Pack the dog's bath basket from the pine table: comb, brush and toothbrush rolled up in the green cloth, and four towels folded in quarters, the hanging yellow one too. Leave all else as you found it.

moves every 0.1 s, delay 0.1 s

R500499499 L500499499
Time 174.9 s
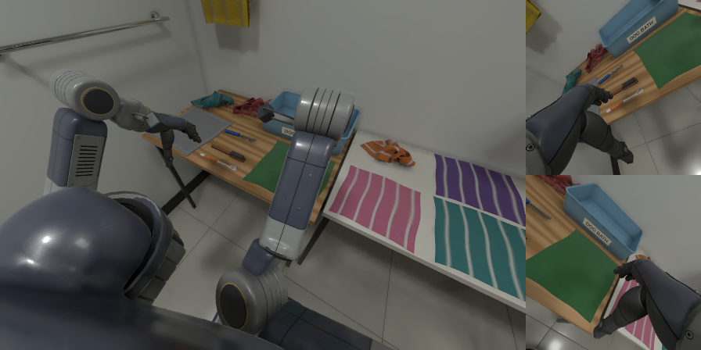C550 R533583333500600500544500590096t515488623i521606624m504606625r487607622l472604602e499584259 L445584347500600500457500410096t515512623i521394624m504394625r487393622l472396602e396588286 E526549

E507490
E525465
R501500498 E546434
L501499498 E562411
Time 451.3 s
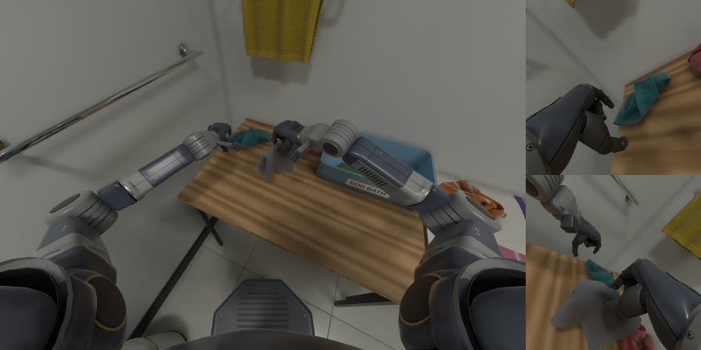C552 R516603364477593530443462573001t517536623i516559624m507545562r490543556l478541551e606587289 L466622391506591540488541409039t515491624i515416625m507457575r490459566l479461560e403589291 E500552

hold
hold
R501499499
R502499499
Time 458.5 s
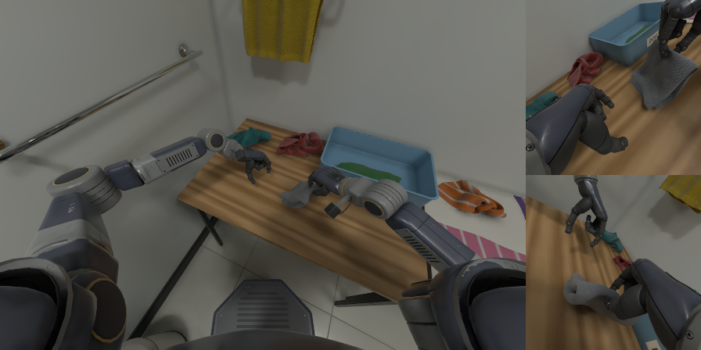C552 R547623334488597523457474587001t516536623i516558624m507545562r490543556l478541551e618597244 L501630352523594475424501435039t515491624i515416625m507457575r490459566l479461560e407578301 E500552

R523475504495512497500e509483514
R524481503495512497500e509482511
R525487500495514498500e506488505
R527490498496515500500e504493498
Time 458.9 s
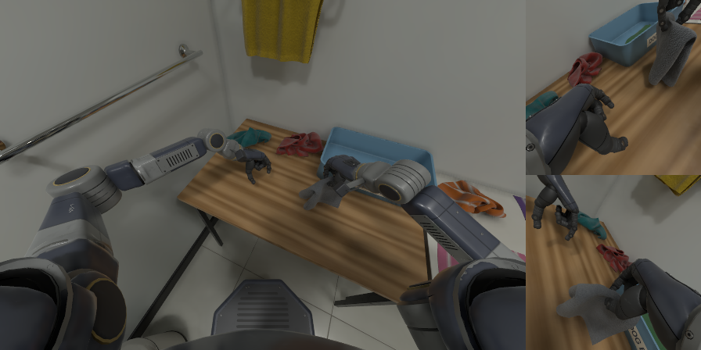C552 R558613336495598517474483595001t515536623i516558624m507545562r490543556l478541551e621591250 L501631352523594475424501435039t515491624i515416625m507457575r490459566l479461560e407579301 E500552

R531492497497515500500e504493492
R534493495496515499500
R536494494496515500500i501492498
R537494493497515500500
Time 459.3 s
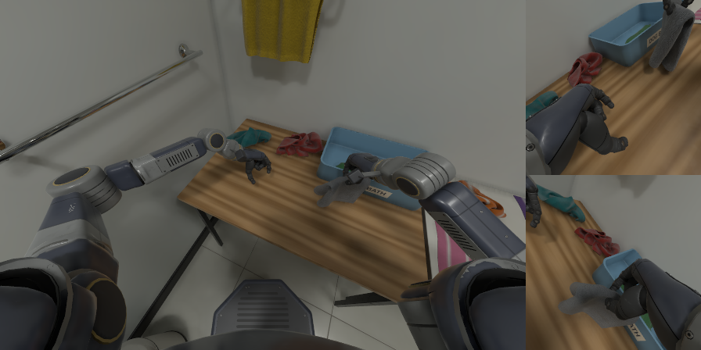C552 R572610334498599511496488599001t514536623i516558624m507545562r490543556l478541551e623588246 L501630352523594475424501435039t515491624i515416625m507457575r490459566l479461560e407579301 E500552

R538495492496515499500t502508498
R538496492496515500500t502509497e503492488
R537497493496515500500i501492497e504491489
R535498493497514499500e502493491
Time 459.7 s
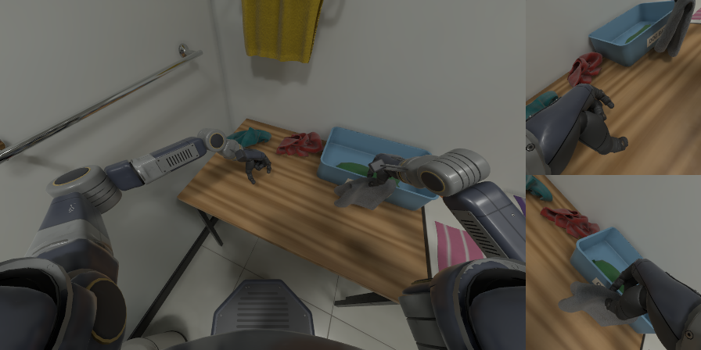C552 R589608331500600506519494598001t514535624i516557624m507545562r490543556l478541551e624585240 L501630352523594475424501435039t515491624i515416625m507457575r490459566l479461560e407578301 E500552

R534499492498511499500e500497486
R535499491499508500500i501492498e498499482
R535500490500506500500e497500481
R533501490500506499500
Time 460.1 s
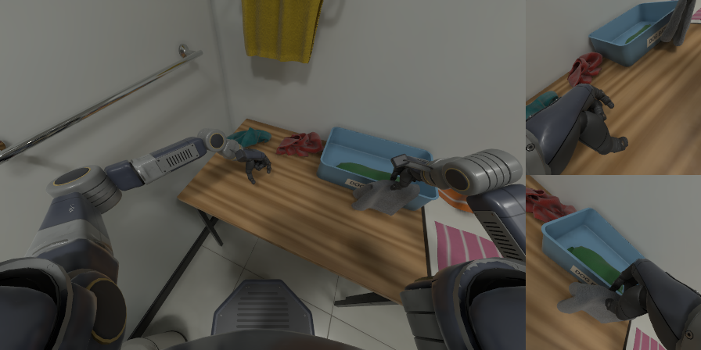C552 R605608327501600503534497594001t513535624i516557624m507545562r490543556l478541551e624584233 L501631352523594475424501435039t515491624i515416625m507457575r490459566l479461560e407579301 E500552

R528500493500506499500t503510497
R522500498500506500500
R517501504501504500500
R513502510502501499500
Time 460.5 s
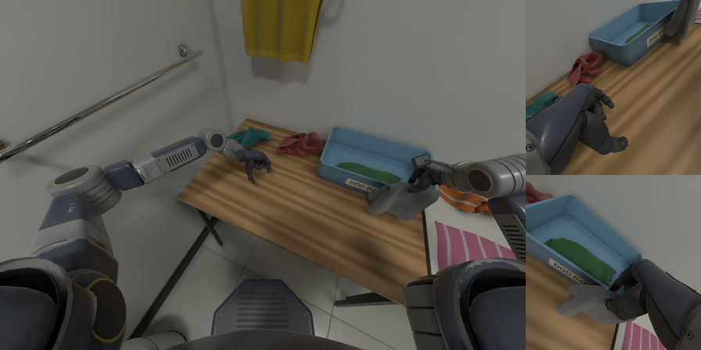C552 R616609326501600503542496591001t513535624i516557624m507545562r490543556l478541551e623584228 L500630352523594475424501435039t515491624i515416625m507457575r490459566l479461560e407578301 E500552

R512502517502500498500
R513502521502500498500e504497515
R512502523502500499500e504497516
R511503523502500499500e503499517
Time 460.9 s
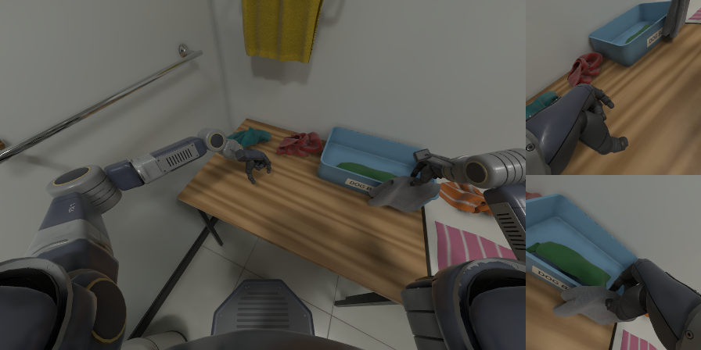C552 R623610334503600506542493590001t513535624i516557625m507545562r490543556l478541551e623585232 L500630352523594475424501435039t515491624i515416625m507457575r490459566l479461560e407579301 E500552

R510504522502500499500e502500517
R509505520
R508506519
R508507520
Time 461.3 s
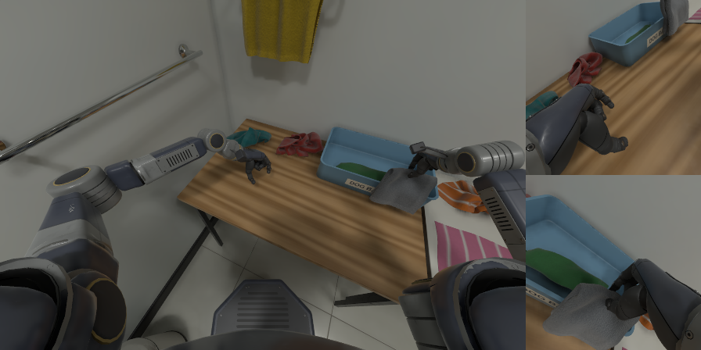C552 R627613344503600508542492590001t513535623i516557625m507545562r490543556l478541551e624584239 L500631352523594475424501435039t515491624i515416625m507457575r490459566l479461560e407579301 E500552

R508509520t503510497
R508510520
R508511520501500499500
R508512521502500499500e499500517
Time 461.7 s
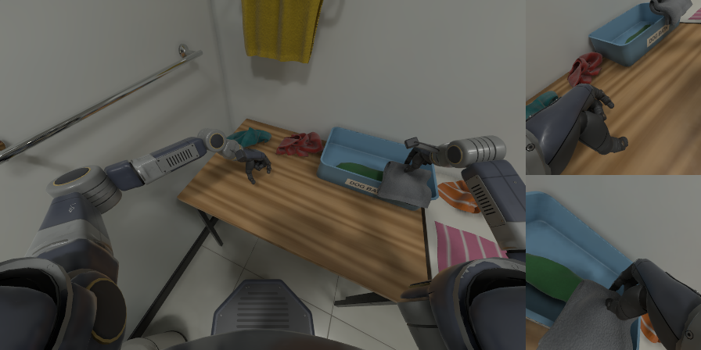C552 R631617353504600508542492590001t513535623i516557625m507545562r490543556l478541551e624585247 L500631352523594475424501435039t515491624i515416625m507457575r490459566l479461560e407579301 E500552

R508513521503500499500
R508513521503500498500
R507514520503500498500
R507515520
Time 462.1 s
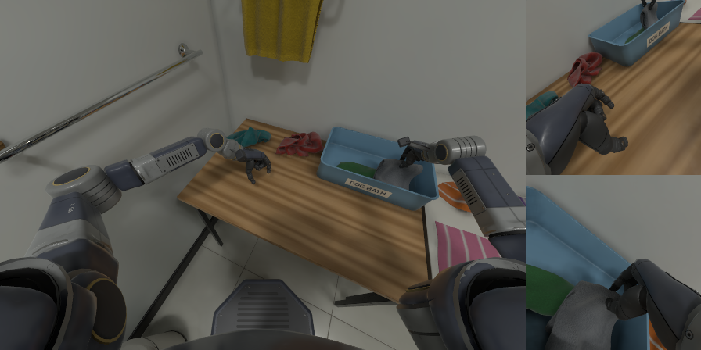C552 R635624363505599511542488590001t513535623i516557625m507545562r490543556l478541551e623585254 L500630352523594475424501435039t515491624i515416625m507457575r490459566l479461560e407578301 E500552

R507515519
R507515518
R507515517501501499500
R506514517
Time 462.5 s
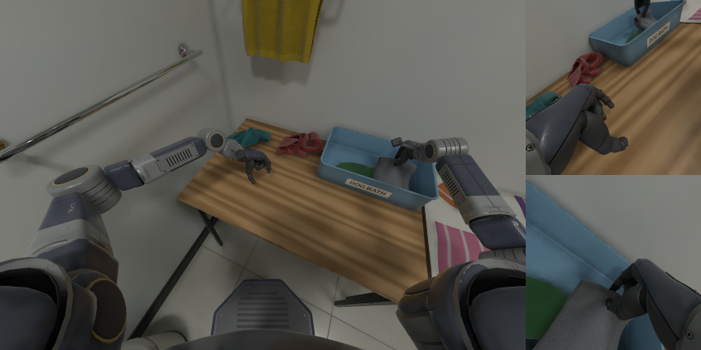C552 R639631372506599512542487590001t513535623i516557625m507545562r490543556l478541551e621587262 L500630352523594475424501435039t515491624i515416625m507457575r490459566l479461560e407578301 E500552

R505513515
R505512513
R505510511e495497515
R504508509i502491497
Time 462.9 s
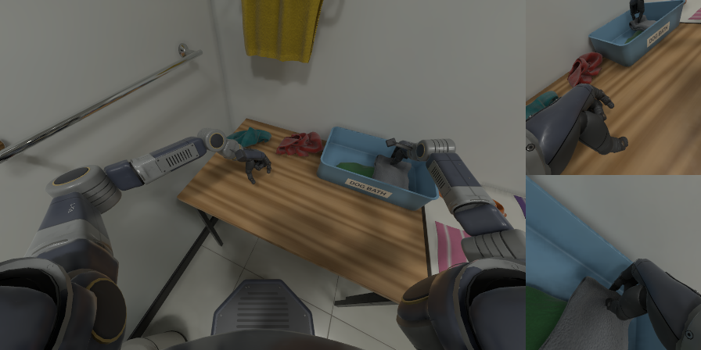C552 R641637378506599512542486590001t513535623i516557625m507545562r490543556l478541551e618588269 L500630352523594475424501435039t515491624i515416625m507457575r490459566l479461560e407578301 E500552

R503507508
R502506507
R502505505
R501504504
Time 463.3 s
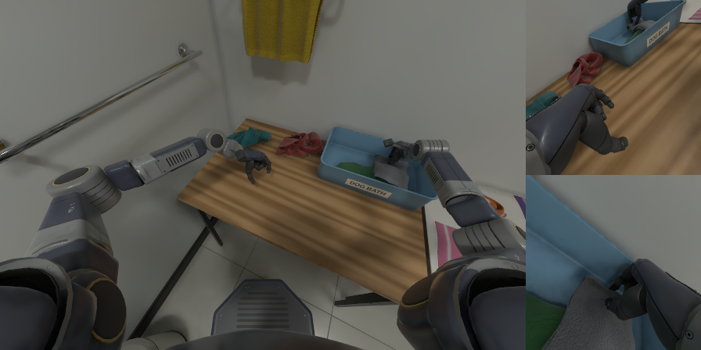C552 R643641382506599512542486590001t514536623i517557625m507545562r490543556l478541551e616587274 L500630352523594475424501435039t515491624i515416625m507457575r490459566l479461560e407578301 E500552

R500502502
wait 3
R500499499
hold
hold
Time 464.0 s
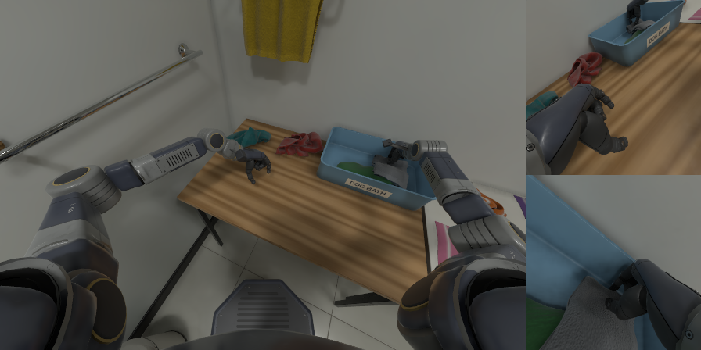C552 R643642383506599512542486590001t514536623i517557625m507545562r490543556l478541551e615587276 L500630352523594475424501435039t515491624i515416625m507457575r490459566l479461560e407578301 E500552

R499499499
R499500498t502509498i500492497m500500501r500500501l500500501
R499501498t502505499i500496498m500499505r500498503l500500503
R499501498t502498501i499503500m500499508r500499505l501498507
Rt502495501i499504501m500499509r500498505l500498504
R499500498t502492501i499506501l500499502
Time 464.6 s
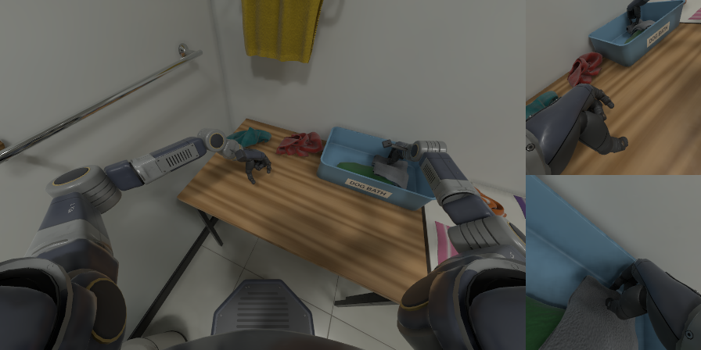C552 R643643383506599512542486590001t513536624i516559625m507544567r490542559l478541554e615587276 L500630352523594475424501435039t515491624i515416625m507457575r490459566l479461560e407578301 E500552

R498499498t501493500i499505500m500499503r500500502l500500502
R498499498501500500500t501491500i499507499m499500502r500500502
R498499498t501493500i500503499r500500502
R499498498t501492500i500504500r500500502l501500502
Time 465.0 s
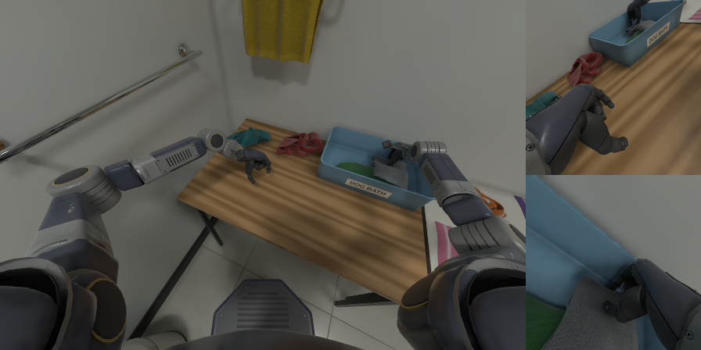C552 R643643383506599513542486590012t515528624i515566625m506543573r490541563l478540558e615588275 L500630352523594475424501435039t515491624i515416625m507457575r490459566l479461560e407578301 E500552

R499498498t501494500r500500502
R499498498501500500500t500492500i500504500
R498498497i500503500
hold
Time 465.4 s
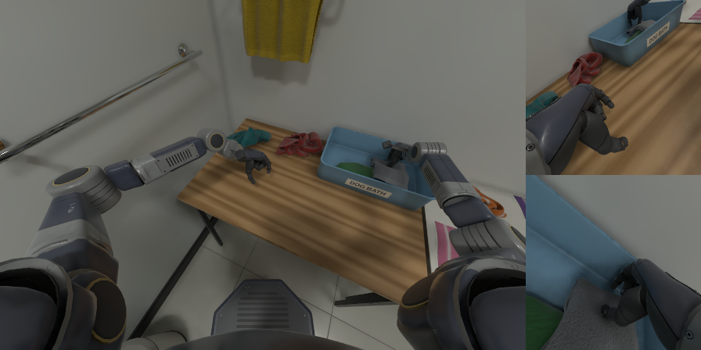C552 R643643382506599514542485589022t516520624i515570625m506544574r490541565l479539560e615588274 L500630352523594475424501435039t515491624i515416625m507457575r490459566l479461560e407578301 E500552

hold
Rt500499500
Rt500500501
Rt500501501
Rt500502500
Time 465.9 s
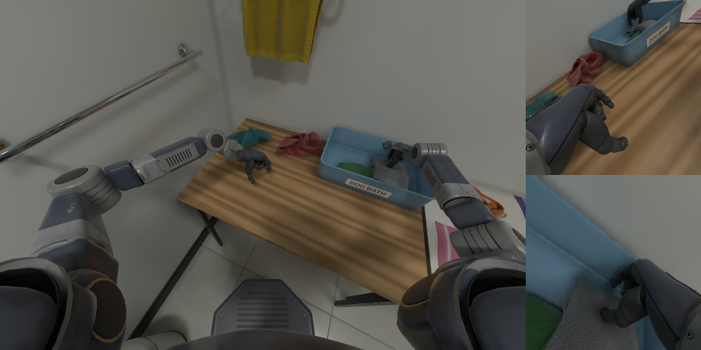C552 R643642382506599514542485589025t515517624i515572625m506544574r490541565l479539560e615589274 L500630352523594475424501435039t515491624i515416625m507457575r490459566l479461560e407578301 E500552

Rt500502500
Rt500502500
R499498499t500502500
hold
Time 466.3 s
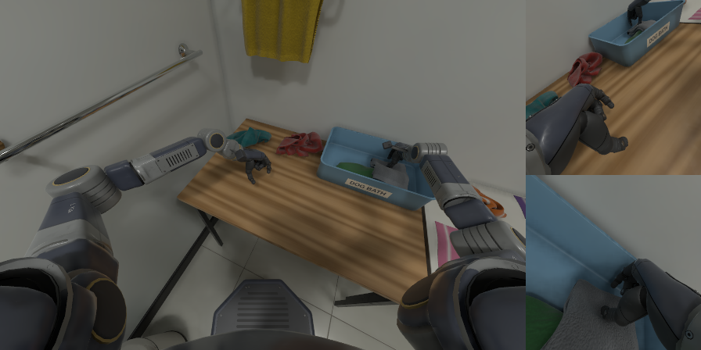C552 R643642382506599514542485589023t515520625i515572625m506544574r490541565l479539560e615589274 L500630352523594475424501435039t515491624i515416625m507457575r490459566l479461560e407578301 E500552

Rt500502500
hold
R499498499t499500500i500501500
R499492499501500499500
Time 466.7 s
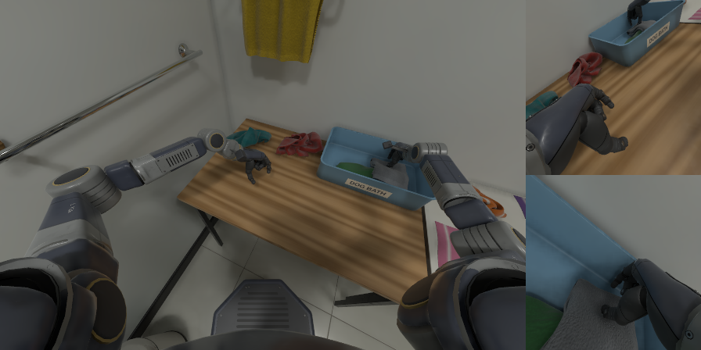C552 R643642382506599514542485589021t515522625i515572625m506544574r490541565l479539560e615588274 L500630352523594475424501435039t515491624i515416625m507457575r490459566l479461560e407578301 E500552

R499486499t500498500
R499482498
R498479497t500498500i499501500
R497477497501500500500t500499500e506490497
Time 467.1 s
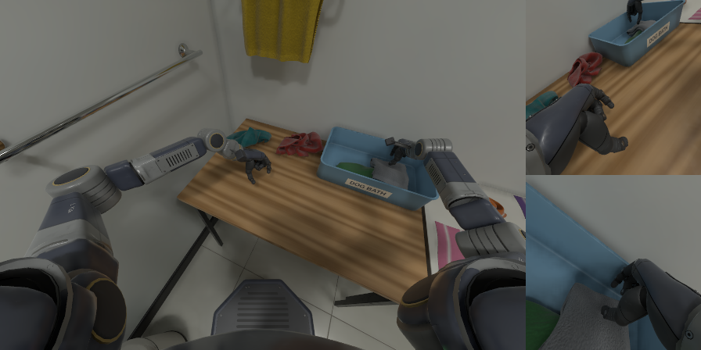C552 R643636382507599515542484589023t515520624i515573625m506544574r490541566l479539560e616587273 L500630352523594475424501435039t515491624i515416625m507457575r490459566l479461560e407578301 E500552

R496475497t500498500i500502500
R490471498
R483467500t500498500i500502500
R475467501
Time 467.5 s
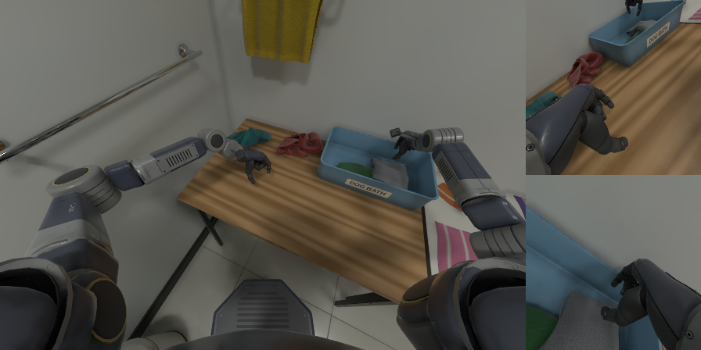C552 R640625381507598516542483589026t515518624i515575625m506544574r490541566l479539560e619583271 L500631352523594475424501435039t515491624i515416625m507457575r490459566l479461560e407578301 E500552

R470471500e503488504
R470479500499501500500
R472487500498502501500
R471491501497502502500
